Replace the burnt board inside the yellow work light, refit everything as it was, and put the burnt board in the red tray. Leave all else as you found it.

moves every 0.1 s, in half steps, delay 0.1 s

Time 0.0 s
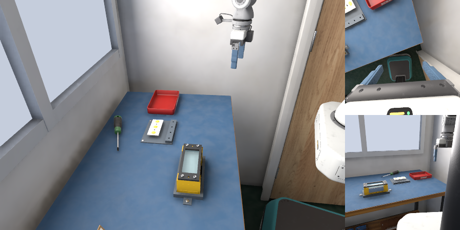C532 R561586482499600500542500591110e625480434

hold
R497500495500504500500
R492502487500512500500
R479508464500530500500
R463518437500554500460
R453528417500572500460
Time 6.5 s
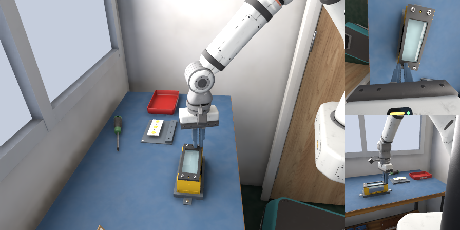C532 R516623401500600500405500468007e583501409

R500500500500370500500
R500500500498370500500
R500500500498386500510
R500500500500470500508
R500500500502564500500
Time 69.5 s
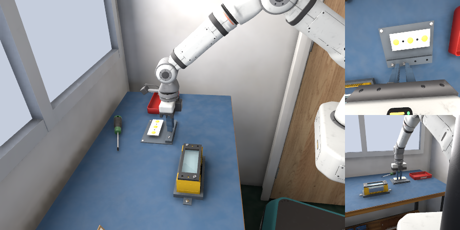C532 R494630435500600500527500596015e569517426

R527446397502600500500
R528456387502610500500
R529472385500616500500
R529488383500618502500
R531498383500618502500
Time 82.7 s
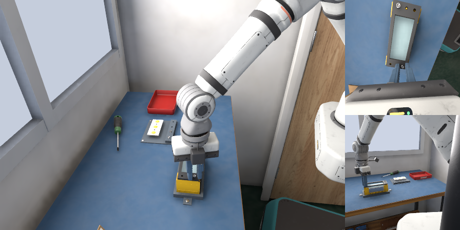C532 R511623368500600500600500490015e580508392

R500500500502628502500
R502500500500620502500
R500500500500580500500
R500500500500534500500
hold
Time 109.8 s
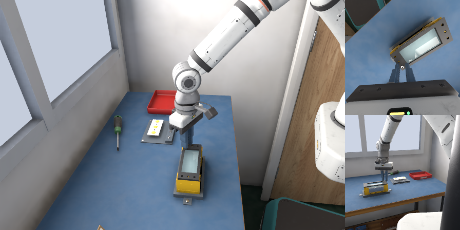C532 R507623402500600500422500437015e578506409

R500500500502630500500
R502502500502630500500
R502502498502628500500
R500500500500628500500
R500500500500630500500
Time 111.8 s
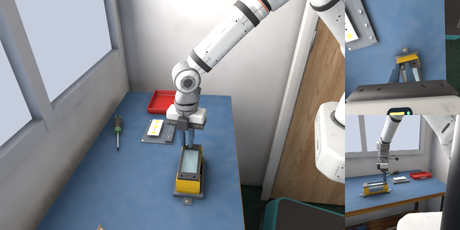C532 R507624402500600500594500466015e578506409

hold
hold
R500498502498450500485
R500498502498400500500
R500500500498372500500
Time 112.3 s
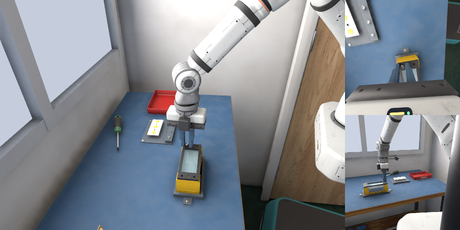C532 R507623402500600500600500497009e578506409

R500500498500370500500
R500500498500370500500
R500500498498372500500
R500500500498372500500
R500500500498370500500
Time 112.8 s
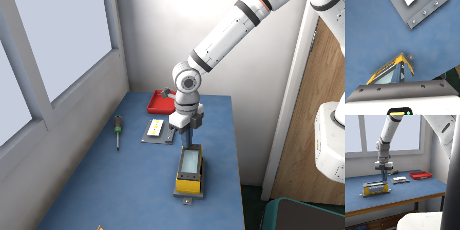C532 R507623402500600500546500589008e578506409

R500500500500370500500
R500500500500372500500
R500500500500372500500
R502500500500370498500
R502500500500370498500
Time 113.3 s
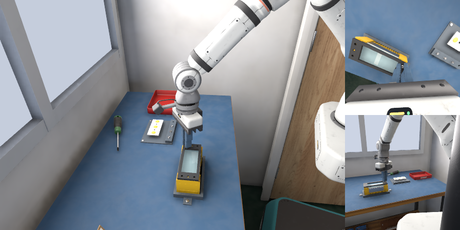C532 R507623402500600500440500580008e578506409

R500500500500370500500
R500500500498372500500
R500500500498372500500
R500500500500372500500
R500500500500370500500
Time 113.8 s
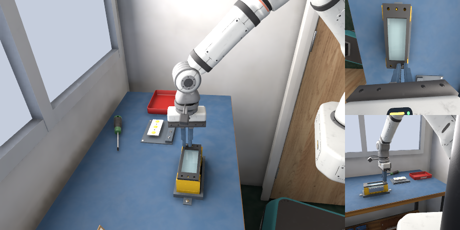C532 R507623402500600500402500481008e578505409

R500500500500370500500
R500500500498370498500
R500500500498372500500
R500500500500388500510
R500500500500470500507
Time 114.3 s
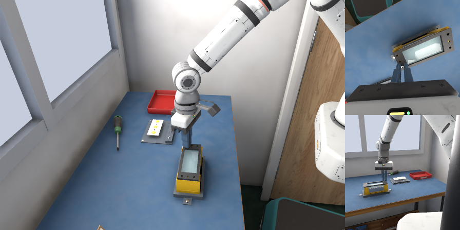C532 R507623402500600500472500404008e578506409

R500500500500562500500
R500500500500618500500
R502500500502628500500
R500500500502628500500
R500500500502628500500
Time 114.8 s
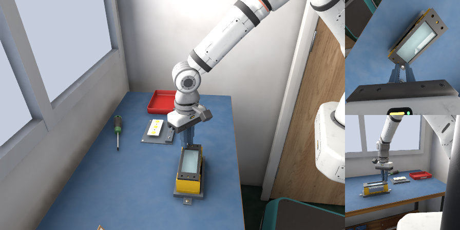C532 R507623402500600500410500456015e578506409

R500500500502630500500
R502500500502630500500
R500500500500630502500
R500500500500628502500
R500500500500628500500
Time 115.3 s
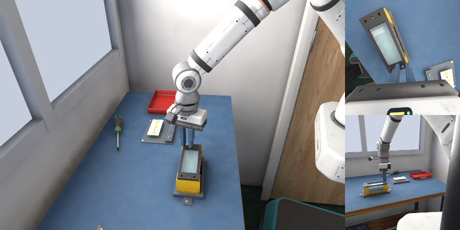C532 R507623402500600500421500562015e578506409

R500500498502630500500
R500500500502630500500
R500498500500630500500
R500498500500628500500
R500500500500628500500
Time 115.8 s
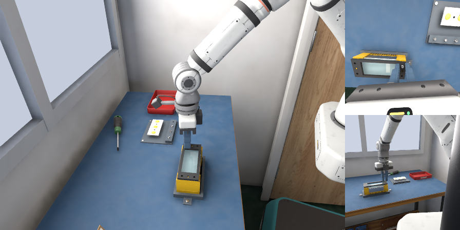C532 R507623402500600500522500598015e578506409

R502500500502628500500
R502500500502630500500
R500500500502630500500
R500500500500630502500
R500500500500628502500
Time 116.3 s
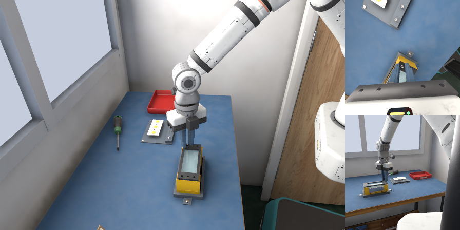C532 R507624402500600500597500523015e578506409

R500500500500628500500
R500500500502630500500
R500500500502630500500
R502498500502628500500
R500500500500620500500
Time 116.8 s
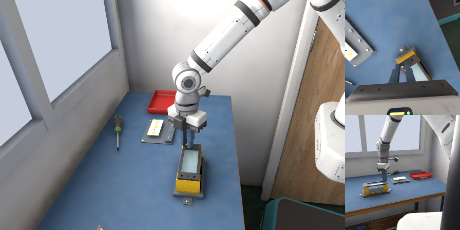C532 R507623402500600500563500422015e578506409

R500500500500580500500
hold
R500500500502506500500
hold
hold
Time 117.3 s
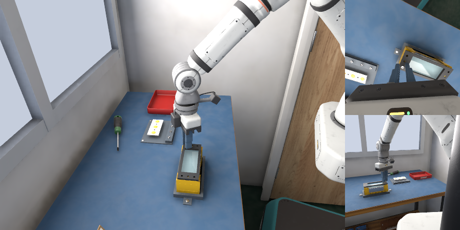C532 R507624402500600500531500405015e578506409

hold
R500498500498450500485
R500498500498400500500
R500500500498372500500
R502500500500372500500
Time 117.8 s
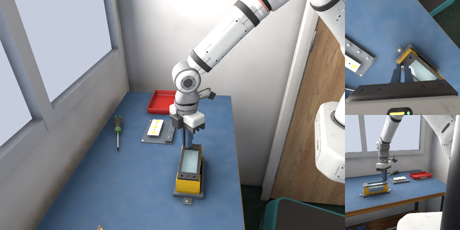C532 R507623402500600500576500435008e578506409

R500500500500372500500
R500500500498370500500
R500500500498370500500
R500500500498370500500
R500500500500372500500
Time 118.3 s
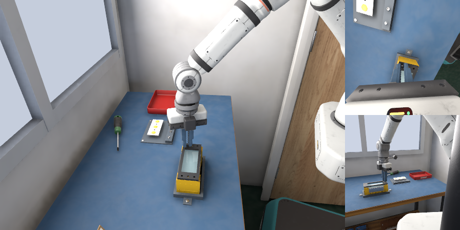C532 R507623402500600500595500530008e578506409

R500500500500372500500
R500500500500372500500
R500500500500370498500
R500500500500370498500
R500500500500370500500
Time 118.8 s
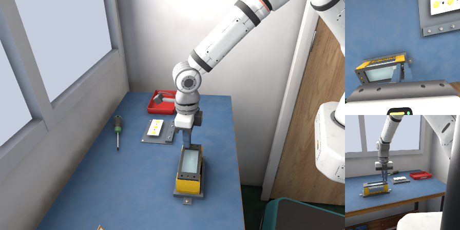C532 R507623402500600500503500600008e578506409

R500500500498370500500
R500500500498372500500
R500500500500372500500
R500500500500372500500
R500500500500370500500
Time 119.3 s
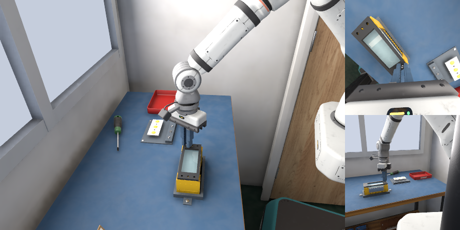C532 R507623402500600500411500546008e578505409

R500500500500370500500
R500500500500370500500
R500500500498372498500
R500500500498372498500
R500500500500370500500
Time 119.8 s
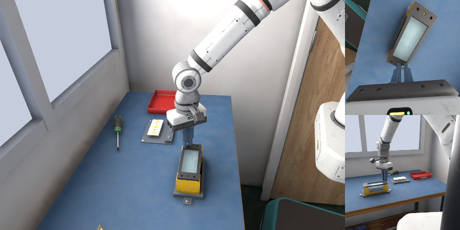C532 R507623402501600500420500440008e578506409

R500500500500370500500
R500500500498388500510
R500500500498470500507
R500500500500562500500
R500500500502616500500
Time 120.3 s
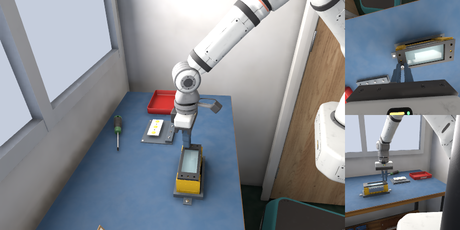C532 R507623402500600500457500410015e578506409

R500500500502630500500
R502500498502630502500
R502500500500630502500
R500500500500628500500
R498498500500628500500
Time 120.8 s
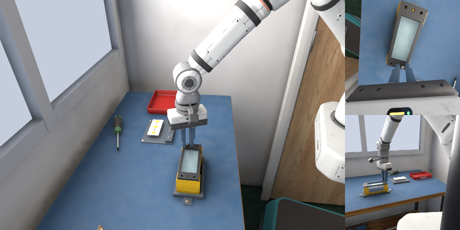C532 R508623402500600500400500499015e578505409

R500500500502630500500
R502500500502630500500
R500500500500630500500
R498498500500628500500
R500498500500628500500
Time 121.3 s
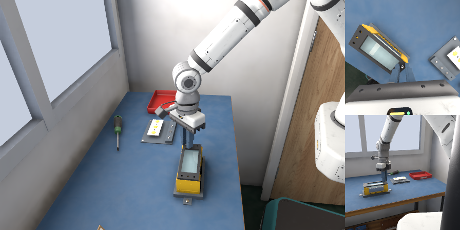C532 R507623402500600500456500590015e578506409

R502500500502628500500
R502500500502630500500
R500500500500630500500
R500500500500630500500
R500500500502628500500
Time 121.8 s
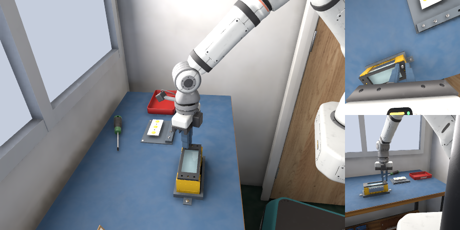C532 R507623402500600500562500578015e578506409

R500500498502628500500
R500498500502628502500
R500500500500630502500
R500500500500622500500
R500500500500580500500
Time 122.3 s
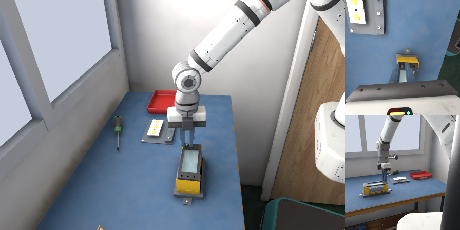C532 R507623402500600500598500480015e578506409

hold
hold
R502500500500500500500
R500500500
hold
R500498500500472500485
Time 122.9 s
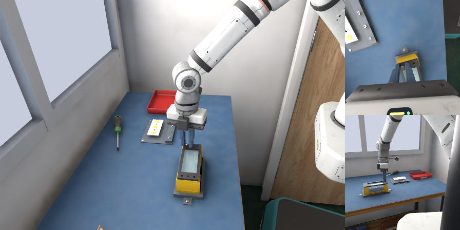C532 R507623402500600500594500466015e578506409

R500500500500426500500
R500500500500388500500
R500500500500374500500
R500500500498370500500
R500500500498370500500
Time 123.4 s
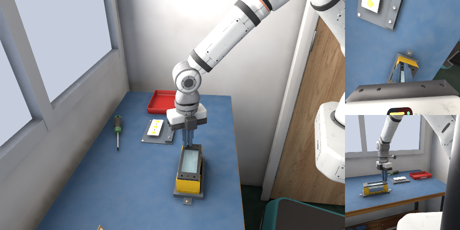C532 R507623402500600500586500551008e578505409

R500500500500370498500
R500500500500372500500
R500500500500372500500
R500500500498372500500
R500500500500370498500
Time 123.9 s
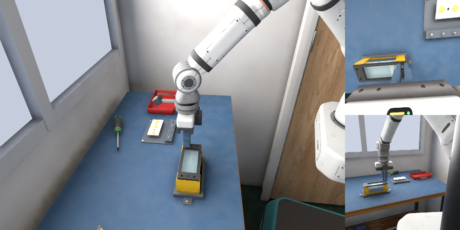C532 R507623402500600500492500600008e578505409

R500500500500370500500
R500500500500370500500
R500500500498372500500
R500500500500372498500
R500500500500370500500
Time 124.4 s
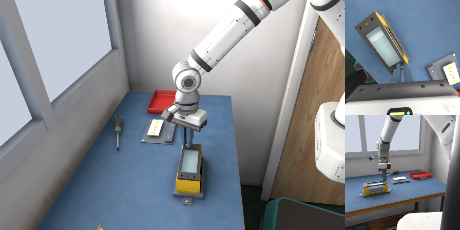C532 R507623402500600500407500536008e578506409

R500500500500370500500
R500500500498370500500
R500500500498372500500
R500500500498372500500
R500500500500372500500
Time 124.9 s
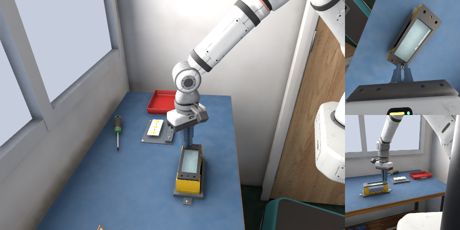C532 R507623402500600500427500431008e578505409

R500500500500370500500
R500500500500424500510
R500500500500520500507
R500500500500596500500
R500500500500626500500
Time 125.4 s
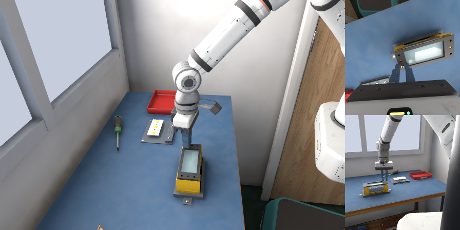C532 R507623402500600500447500415015e578506409

R500498500500628500500
R500498500502628500500
R500500500502630500500
R502500498502630500500
R502500500500630500500
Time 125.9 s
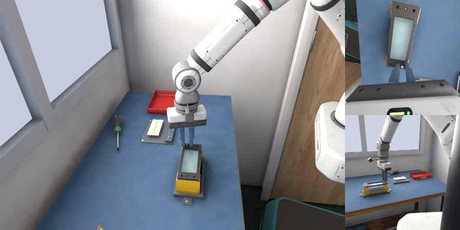C532 R507623402500600500401500511015e578506409

R500498500500628500500
R500500500502628500500
R500500500502628500500
R500500500502630500500
R500500500500630502500
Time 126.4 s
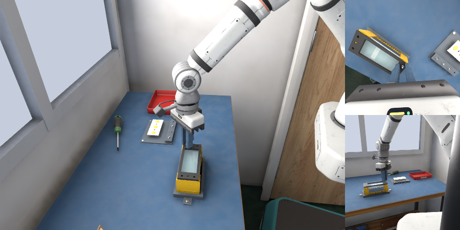C532 R507623402500600500466500594015e578506409

R500500500500630502500
R502500500500628500500
R500498500500628500500
R500500500502630500500
R500500500502630500500
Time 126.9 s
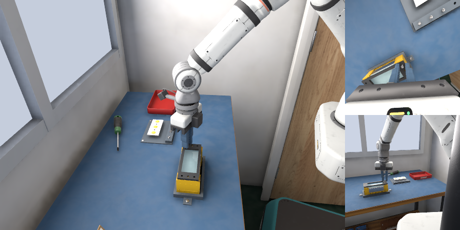C532 R507623402500600500570500571015e578505409

R500500500500628500500
R500498500500628500500
R500498500502630500500
R500500498502630500500
R500500500502628502500
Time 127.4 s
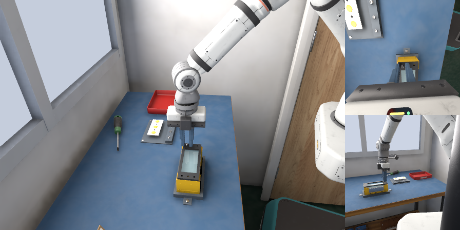C532 R507623402500600500594500467015e578506409

R502500500500628502500
R502500500500630500500
R500500500500604500500
R498500500502554500500
hold
